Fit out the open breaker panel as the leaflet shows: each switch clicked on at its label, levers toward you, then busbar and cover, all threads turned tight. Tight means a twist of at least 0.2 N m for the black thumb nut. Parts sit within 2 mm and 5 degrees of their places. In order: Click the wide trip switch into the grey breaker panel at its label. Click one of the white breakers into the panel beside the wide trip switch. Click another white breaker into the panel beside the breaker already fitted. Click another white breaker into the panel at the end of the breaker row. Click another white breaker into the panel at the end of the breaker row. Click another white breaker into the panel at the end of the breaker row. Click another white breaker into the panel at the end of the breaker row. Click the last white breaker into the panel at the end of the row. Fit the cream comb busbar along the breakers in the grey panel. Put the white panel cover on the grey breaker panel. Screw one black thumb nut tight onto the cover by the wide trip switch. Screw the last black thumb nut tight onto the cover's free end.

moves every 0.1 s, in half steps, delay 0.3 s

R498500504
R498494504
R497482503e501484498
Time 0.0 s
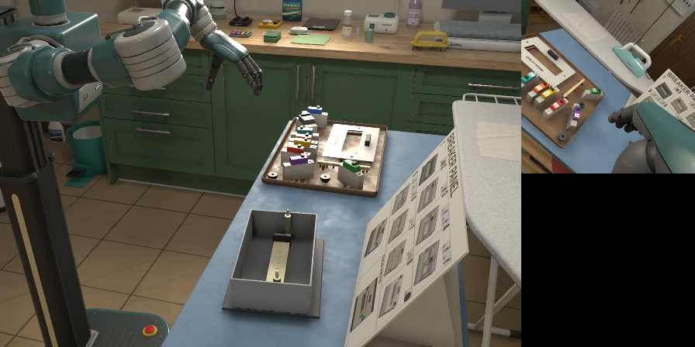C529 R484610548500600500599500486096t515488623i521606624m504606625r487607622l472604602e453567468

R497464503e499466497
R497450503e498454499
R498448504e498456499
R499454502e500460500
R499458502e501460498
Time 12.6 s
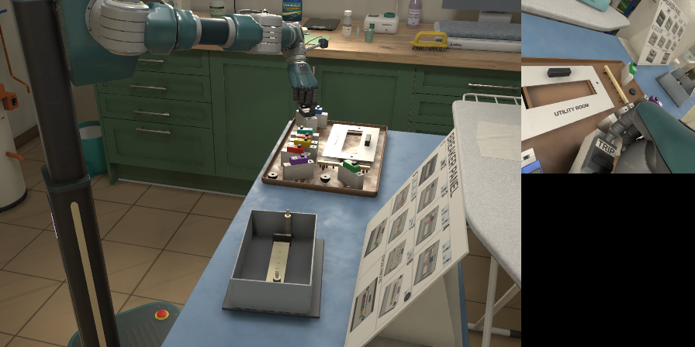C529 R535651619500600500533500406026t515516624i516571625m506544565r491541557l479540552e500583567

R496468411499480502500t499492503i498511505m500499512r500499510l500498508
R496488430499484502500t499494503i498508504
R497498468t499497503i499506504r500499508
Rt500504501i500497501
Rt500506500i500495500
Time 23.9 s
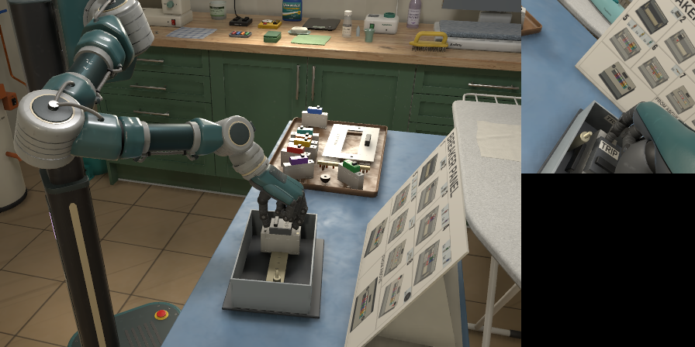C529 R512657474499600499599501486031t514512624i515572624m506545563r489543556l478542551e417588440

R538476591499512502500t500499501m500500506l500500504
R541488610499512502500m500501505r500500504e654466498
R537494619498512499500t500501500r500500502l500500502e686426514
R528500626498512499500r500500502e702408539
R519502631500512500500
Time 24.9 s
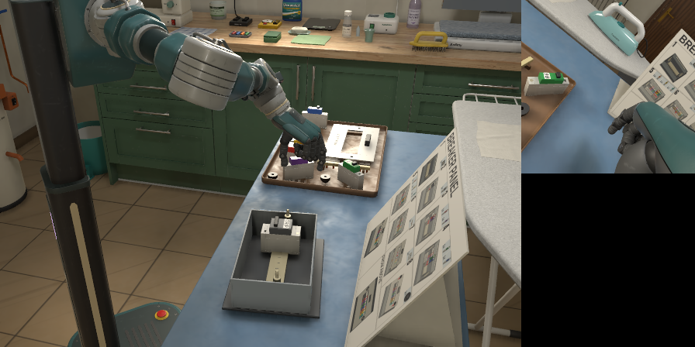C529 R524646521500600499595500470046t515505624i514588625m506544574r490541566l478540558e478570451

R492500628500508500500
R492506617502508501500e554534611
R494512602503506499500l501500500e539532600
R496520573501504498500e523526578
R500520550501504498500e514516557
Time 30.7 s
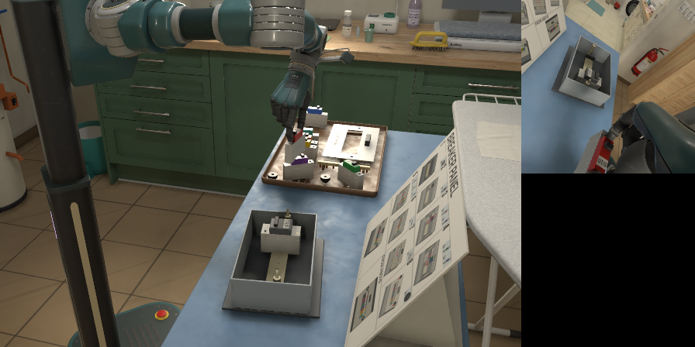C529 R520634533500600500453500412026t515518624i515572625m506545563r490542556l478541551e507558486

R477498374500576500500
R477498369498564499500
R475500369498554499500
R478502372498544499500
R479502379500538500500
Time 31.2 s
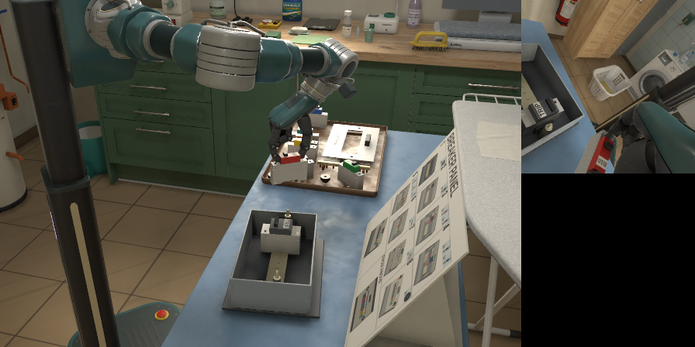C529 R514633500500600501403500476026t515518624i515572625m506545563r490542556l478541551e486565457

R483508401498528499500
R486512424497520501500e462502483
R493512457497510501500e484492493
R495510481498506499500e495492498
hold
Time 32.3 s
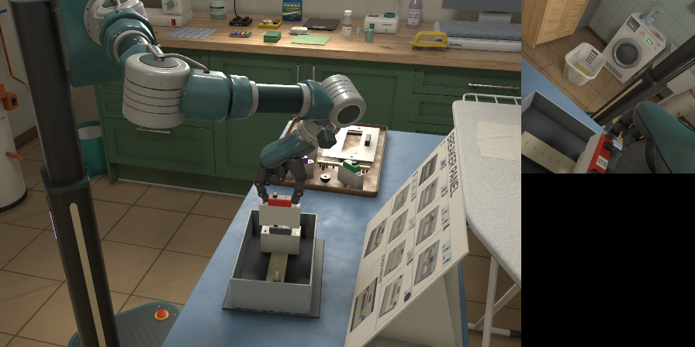C529 R509637466500600500401500515026t515518624i515572625m506545563r490542556l478541551e460573442

R497544503
R498550504
R498550504
R498546505499500497500
R498542505
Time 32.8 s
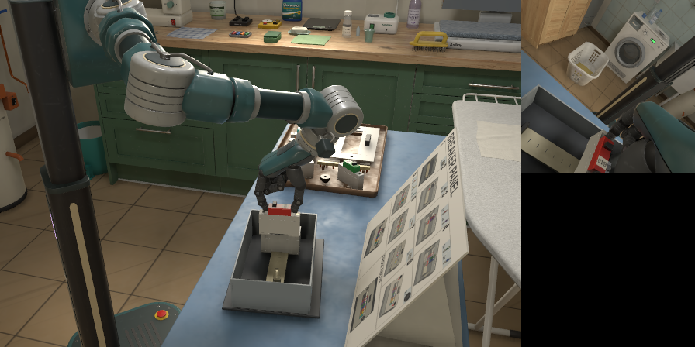C529 R509643466501600498401501514026t515518624i515572625m506545563r490542556l478541551e461572442

R497534503
R497528501
R497526501
R497524503
R497524501
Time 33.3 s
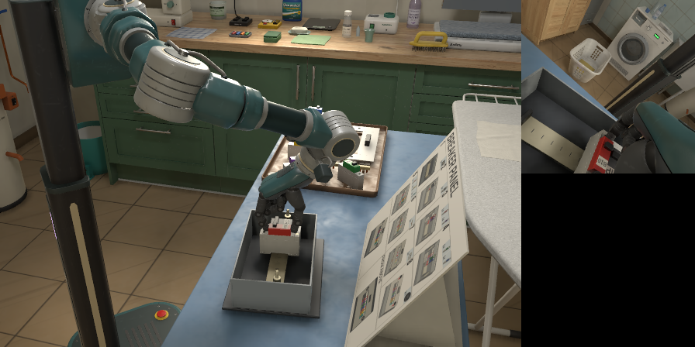C529 R509655467502600498401502514026t515518624i515572625m506545563r490542556l478541551e466571444

R498528499
hold
R501526498
hold
hold
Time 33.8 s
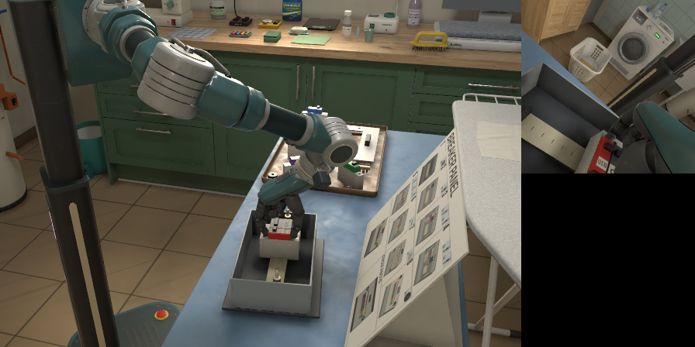C529 R508658467501600498401502514027t515516624i515571624m506545563r490542556l478541551e468571445

R500524500t501514498i502488498r500501500
R500522500500500500500t500505500i500496500
R500514500t500499500i500501500r500499500
R497502501t500498500r500499500
R497482503t500497500i500502500
R498460510500498500500t500497500i500502500
R500444529500496500500t500495500i500507500m500500502r500500501l500499501
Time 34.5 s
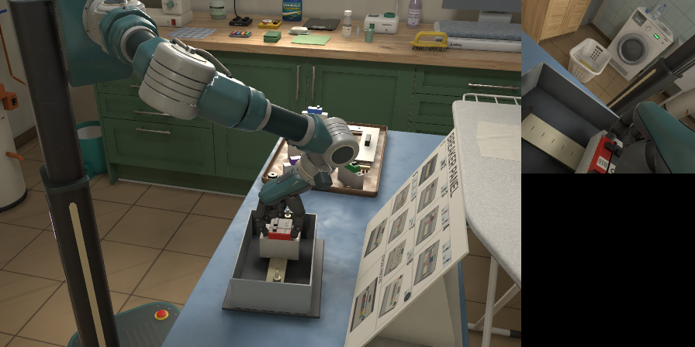C529 R508658467501600498401501514027t515516624i515572624m506545563r490542556l478541551e468571445

R503444552500494500500t500490500i500513501m500499506r500499502l500499504
R510460581500490500500t500493500i500512501r500499506l500499503
R516478603502486501500i500508501m500500506r500499505l501499506
R519492620502484501500m500500506
R520496627502484501500r500500502l501499504
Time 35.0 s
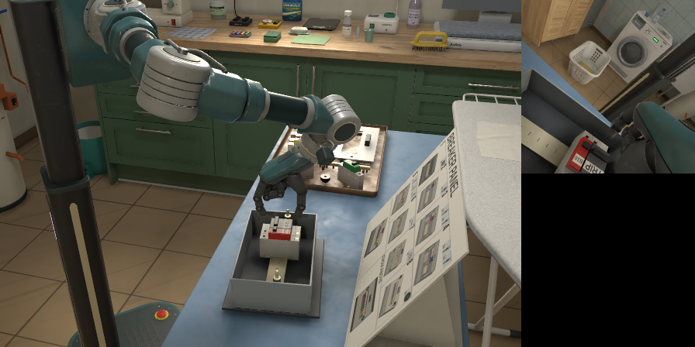C529 R509648474501600498401501511041t515508624i515583625m506544566r490541558l478540554e466571444

R521498632502484501500r500500502
R519500631502484501500m500500501r500500502
R520500629502484501500m500500501r500500502e586494584
R520498629500484500500r500500502e580492592
R520498629501484498500e574496600
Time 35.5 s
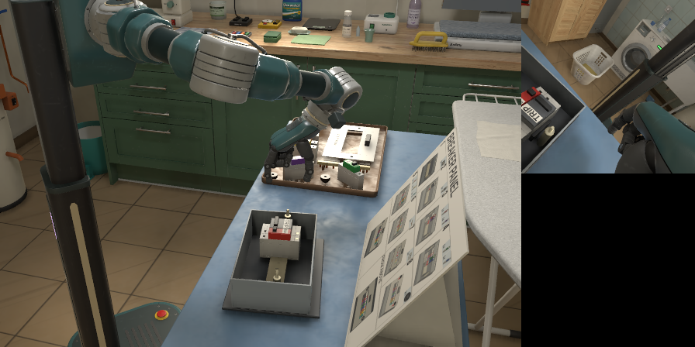C529 R515646505500600499400500496046t515505624i515588625m506544573r490540564l479539559e485569456

R518500628503484499500e567502606
R516504617502484501500
R514510602502486501500
R510520577502490501500
R506524551501492498500
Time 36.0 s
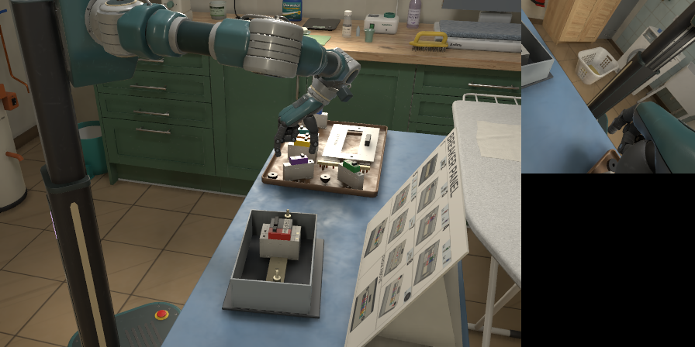C529 R521646535500600499401500483046t515505624i515588625m506544574r490540566l479539559e505568481

R502522525501496498500
R499516508
R497510501
hold
hold
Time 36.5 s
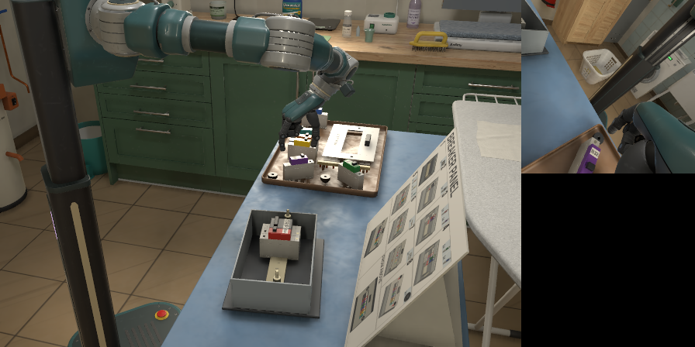C529 R524651553499600500403499475046t515505624i515588625m506544574r490540566l479539559e512571498

hold
R497506501t500506500i500496500
R498514499
R500526500i500496500
R500532500t500505500i500495500
R497530501
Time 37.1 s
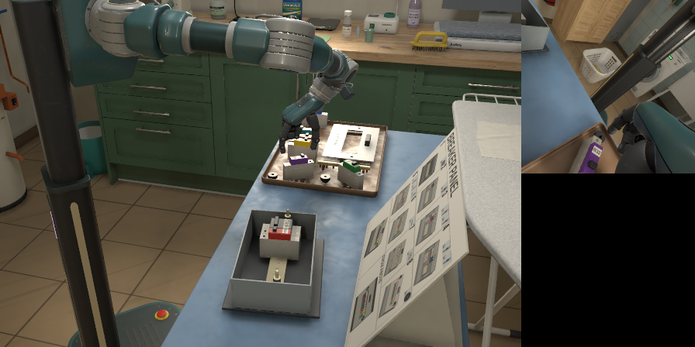C529 R524653553500600500403500475042t515508624i515586625m506544574r490540566l479539559e512572498

R497522501t500504500i500495500
Rt500503500i500495500
Rt500503500i500495500
Rt500503500i500495500
Rt500504500i500495500
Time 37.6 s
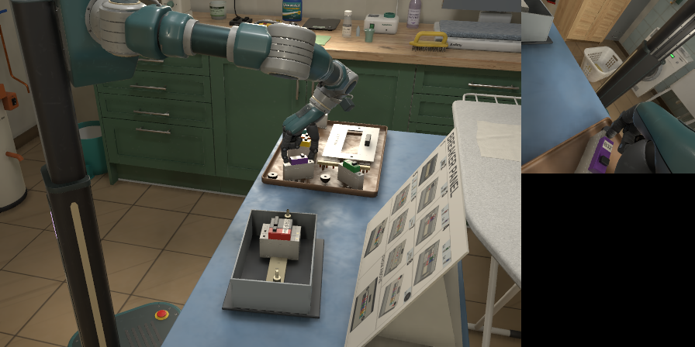C529 R524660553500600500403500475032t515515624i515579626m506544574r490540566l479539559e512576500

Ri500494500
Rt500502500i500496499
Rt501509499i501491498m500500498r500500498l500500499
Rt501516497i502485496m500500497r500500497l500500497
Rt501518497i502484497m500500497l501500497
Rt501518497i502483497m500500497r500500497
Rm500500497r500500497l501501498
Ri502483496m500500497l500500498
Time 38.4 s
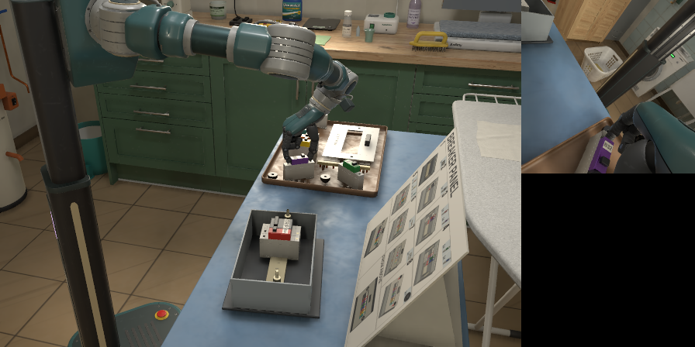C529 R524660553500600500403500475026t515518624i515573625m507544573r490540564l479539558e512576500

Rm500500497r500500497l500500498
R497488501m500500497l500500498
R497474501m500500497r500501497l500501498
R497450501
R496430498m500500497l500501498
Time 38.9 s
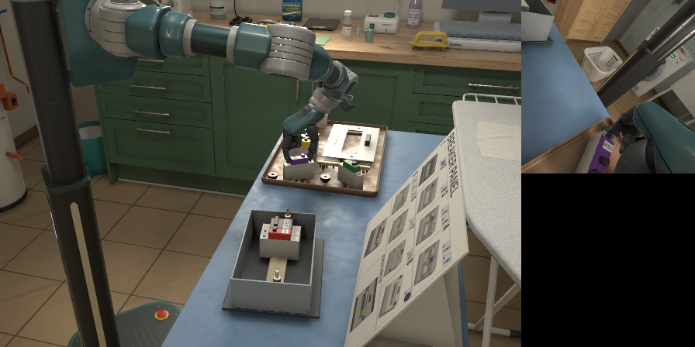C529 R524660553500600500403500475025t515518624i515573625m507544568r491540560l479539554e512576500

R497414497500498500500r499501498e497458481
R498408490500492500500
R500420470498476499500
R503440444498456499500m500501499r500502499l500501499
R507464414500434500500
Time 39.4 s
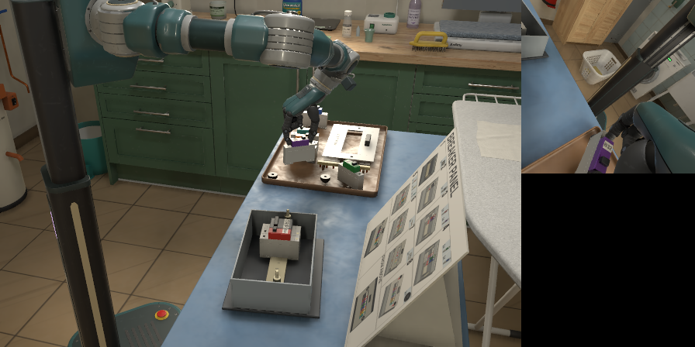C529 R524644552500600501404500474025t515518624i515573625m507544563r490541557l479541551e512570497

R510482393500418500500
R512492383500410500500
R513496381498406499500e457490420
R512498383498402499500e448494416
R510500384498402499500
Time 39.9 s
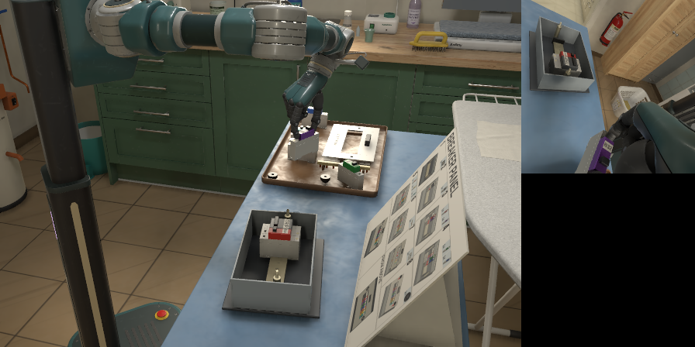C529 R526633532500600501429501430026t515518624i515573625m507545562r490543556l478542550e507563486

R504500386498402499500
R499500388498402499500
R489500392498402499500
R479502394501402498500
R465502397501402498500
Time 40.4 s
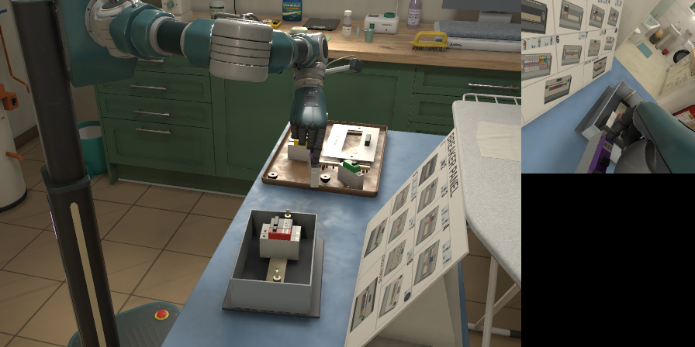C529 R529633503499600501506501400026t515518624i515573625m507545562r490543556l478542550e491564462

R453500398499402497500e270548438
R441500406500406496500
R434502412500412496500
R436504426500428496500e330484513
R447508442500444496500e383474518
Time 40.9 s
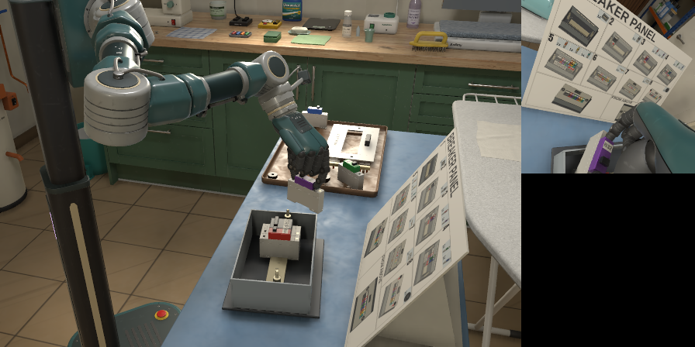C529 R522634476498600501579502439026t515518624i515573625m507545562r490543556l478542550e445578438

R467510466501466498500e433476512
R485512485501482498500e472474505
R497506497e497482501
hold
hold
